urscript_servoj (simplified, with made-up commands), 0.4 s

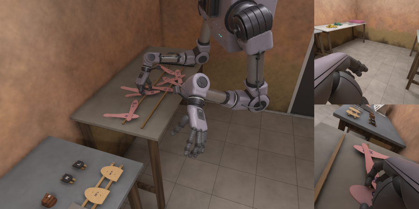R joints -2 15 103 41 -77 -35, 422 -264 854, -11 7 -99, 76 65 -4, 19, tips 15 22 109, 23 68 110, 5 43 69, -12 41 60, -27 39 55. L joints -18 -3 133 -51 -88 105, 329 399 1053, 58 21 -79, 27 -96 -5, 96, tips 15 12 123, 26 -105 124, 5 -106 125, -16 -106 122, -40 -102 103. Torso joints 639. Base. Camera 427 948 1628, -4 -81 -58, -99 12 -9
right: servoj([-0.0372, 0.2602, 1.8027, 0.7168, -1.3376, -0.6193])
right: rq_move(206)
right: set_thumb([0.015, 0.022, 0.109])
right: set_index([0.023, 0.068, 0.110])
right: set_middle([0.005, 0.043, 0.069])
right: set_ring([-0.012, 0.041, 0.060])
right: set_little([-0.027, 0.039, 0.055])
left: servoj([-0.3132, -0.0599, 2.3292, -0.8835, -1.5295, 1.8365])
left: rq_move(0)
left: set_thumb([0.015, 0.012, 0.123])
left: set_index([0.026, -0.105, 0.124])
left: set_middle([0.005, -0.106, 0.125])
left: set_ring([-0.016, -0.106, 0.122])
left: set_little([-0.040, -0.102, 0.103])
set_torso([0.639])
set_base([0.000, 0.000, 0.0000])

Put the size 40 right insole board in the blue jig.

right: servoj([-0.1617, 0.4069, 1.9372, 0.7538, -1.1156, -0.3049])
right: rq_move(245)
right: set_thumb([0.016, 0.027, 0.108])
right: set_index([0.023, 0.064, 0.108])
right: set_ring([-0.011, 0.041, 0.060])
set_base([0.000, 0.000, -0.0001])
